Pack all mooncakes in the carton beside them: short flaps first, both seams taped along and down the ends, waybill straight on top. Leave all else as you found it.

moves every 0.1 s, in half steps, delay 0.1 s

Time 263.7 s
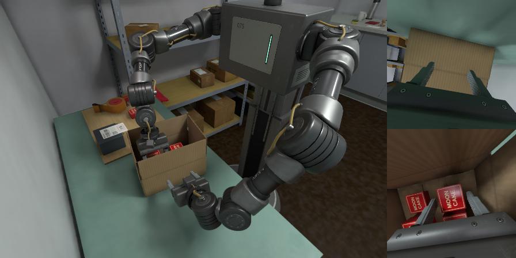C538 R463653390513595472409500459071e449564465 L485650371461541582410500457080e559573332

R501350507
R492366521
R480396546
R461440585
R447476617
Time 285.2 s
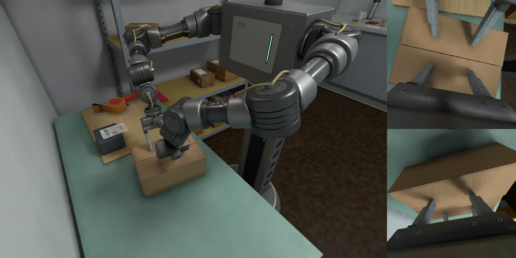C538 R466646409518590460591500541080e438566494 L475646393482590539591500542080e541560343

L543494531501438501500
L534496540503438503500
L526502546503438503500
L522504550504436502500e488524516
L522504550504436502500e472516529
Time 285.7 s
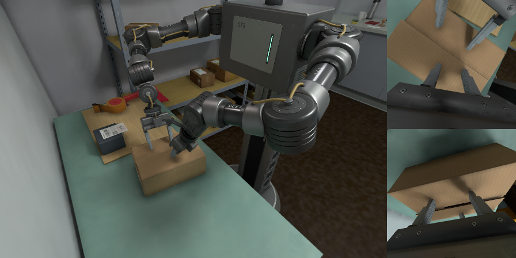C538 R465646410518590461591500542080e438565494 L483645399464589527562501579049e548566338

L521506543503440503500
L513514529501460501500
R495502507 L505522514
R483474540504502502500e490472531 L504522507
R471440578506502503500e482442569 L504518502
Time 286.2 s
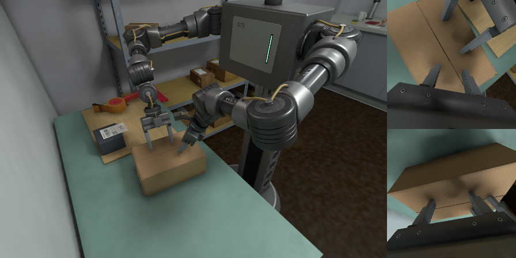C538 R465646411518590461591500542080e438565494 L486646408454588512526501596051e542569344

R462416603507496505500
R460420610507490505500
R450432614505478506500
R446448615505466506500
R439462619504452507500
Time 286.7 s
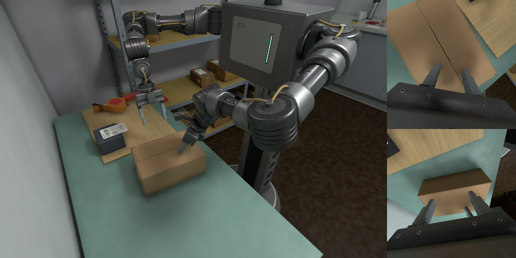C538 R456629434516593466588502548080e434551516 L486646408453587513526500596051e543570343

R433470622504442507500e514460585
R428476626504438510500
R430480625504436510500
R430488625504436510500
R428496623504438510475e517466542
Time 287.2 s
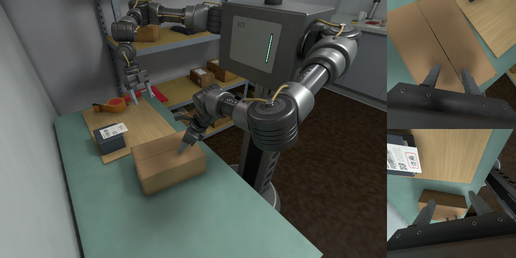C538 R440622464522595478556506583080e437543538 L486646408453587513526500596051e543569343

R429508620504440510500e514468530
R429516620504440510500e512478525
R430528619504442510500e509494522
R429538620504442510500
R429550617504444510500
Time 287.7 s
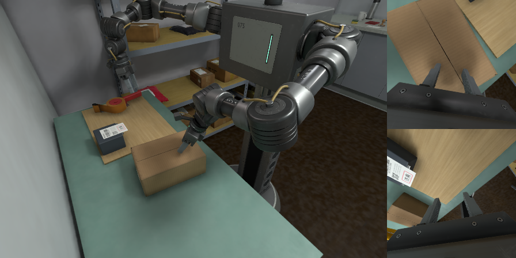C538 R423624493523597491507507599055e441538547 L486646408453587513526500596051e543570343

R430556616504444510500
R430562613504444510500
R432562612504444510500
R436558602502450509500
R444552593502456509500e499536501
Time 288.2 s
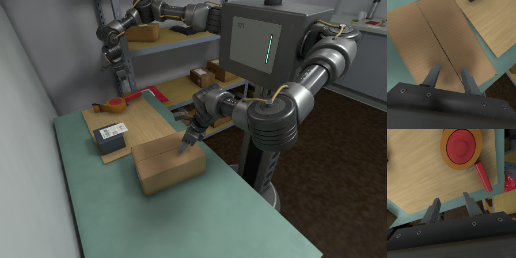C538 R406638522517599503460504591055e441542549 L486646408453588513526500596051e543569343

R452544577502462509500e500538503
R461536561503470506500e500534500
R473524541501480504500e499524499
R482514525501488504500e500518503
R491504511501494501500
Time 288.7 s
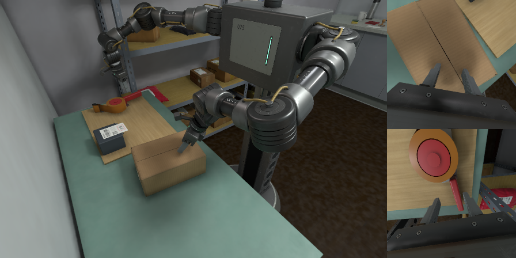C538 R395648540510599508435501576055e441551549 L486646408453587513526500596051e542570343

hold
hold
R497502497
hold
R499516499
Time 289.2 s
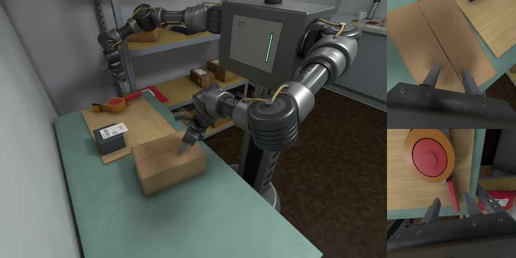C538 R394648541509599508433500574055e440551548 L486646408453588513526500596051e543569343

R499540501
R497560503
R497564503e499546484
R499562501e499546484
R500560500e499544482
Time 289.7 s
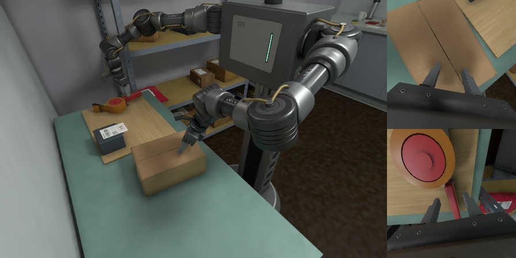C538 R394658541510599508433500574055e440558545 L486646408453588513526500596051e543569343

R499550499499500501460
R500540500499500501460
R499524499500500500460
R499512499500500500460
R499504499501500501468
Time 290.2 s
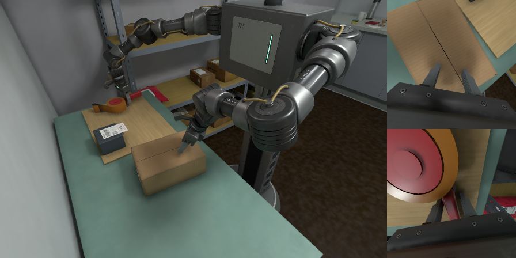C538 R394669541509599508433500574032e440566541 L486646408453588513526500596051e543570343

hold
hold
R499502501
hold
hold
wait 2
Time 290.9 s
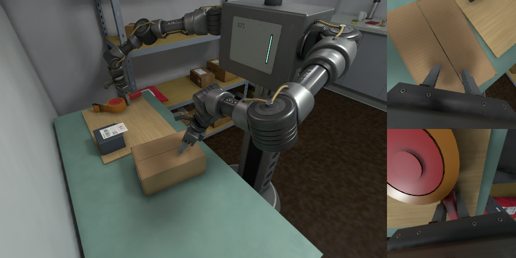C538 R394670541509599508433500574022e440566541 L486646408453587513526500596051e543570343

R500474500499500499500
R506446497497502497500
R522408488488510487500
R543386479477518472500
R559372467470524462500
R567372455468526456500e497442494
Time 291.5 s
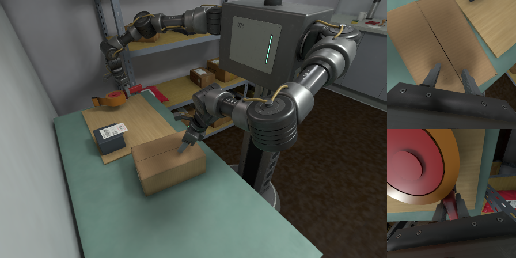C538 R399655540519598501437511577022e440557546 L486646408453588512526500596051e543570343

R570382438466528455500e496438490
R568394421468528456500e498442491
R566410401469528458500e503448500
R564424389468526459500e508462514
R564430378468524459500e512480530
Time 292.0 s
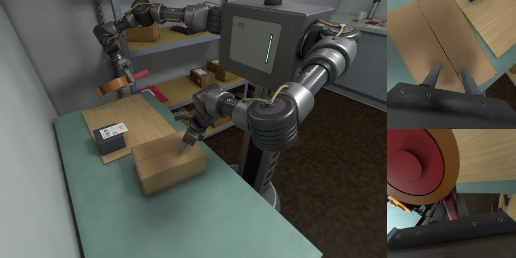C538 R416628525548582470466549580022e440544546 L486646408453588513526500596051e543570343

R566434371468524459500e519506545
R563434368469526461500e527532565
R562434367469526461500e534552572
R558432371468526462500e541566577
R556430372468526462500e542570572
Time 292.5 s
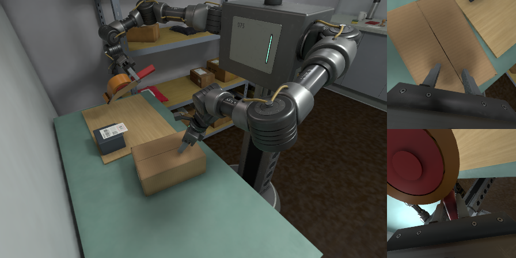C538 R432612494563552442504572569022e444546556 L486646408453588513526500596051e543570343

R556428375468528462500e544568565
R555428373469528461500
R549432373472526461500
R539438371476524462500
R527448369482522462500
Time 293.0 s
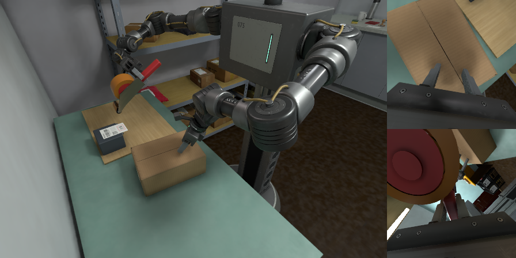C538 R447597463560515421542578547022e451563567 L486646408453588512526500596051e543570343

R514458365487518463500
R500472364496514463500
R489480361501510463500
R476488359507506463500
R468494356510502466500
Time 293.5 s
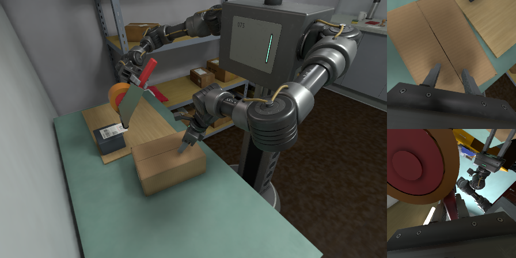C538 R450588430549492413570562535022e446578551 L486646408453588513526500596051e543570343

R462498356513502467500
R463500357514502468500
R467510370514502468500
R472524387512502472500
R478544417509502478500
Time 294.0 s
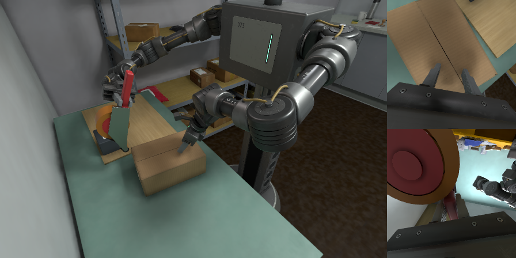C538 R442590393546488412586531541022e442588512 L486646408453588513526500596051e543569344

R487558444506502486500
R493566463506502489500
R494564470505502490500
R494554476503500492500
R497542481502500496500
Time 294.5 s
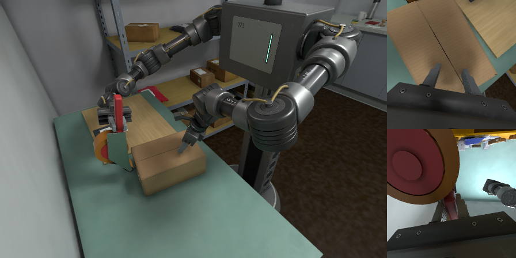C538 R440603382544488411589519541022e446593500 L486646408453588513526500596051e543569343

R499528487500500497500
R499516493
R499508496501500499500
hold
hold
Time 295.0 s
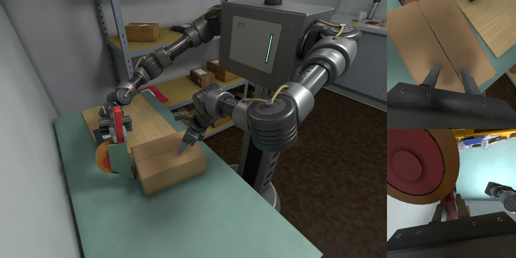C538 R439610379543488411590515542022e448595495 L486646408453588513526500596051e543570343

R500498500499500501500
hold
R503498506
R512498513499498501500
R520500519
R528500518
